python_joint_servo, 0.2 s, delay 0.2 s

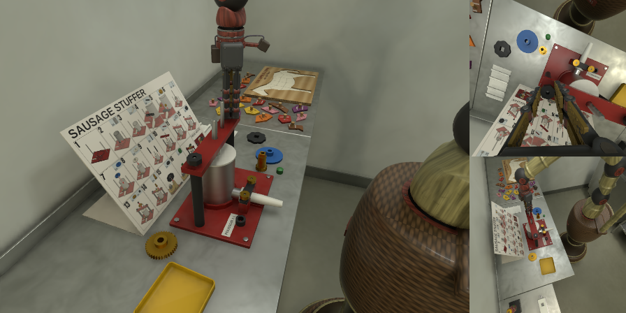R joints -5 6 27 92 0 54 -35, 579 50 230, 0 -1 -100, -65 76 -1, 30. Torso joints 261. Camera 185 618 560, 45 -68 -58, -83 -56 2
arm.servo_j([-0.091, 0.112, 0.479, 1.600, -0.006, 0.944, -0.607])
arm.gripper.move(0.030)
torso.move(0.261)

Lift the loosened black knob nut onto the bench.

arm.servo_j([-0.086, 0.117, 0.477, 1.595, 0.007, 0.956, -1.532])
arm.gripper.move(0.022)
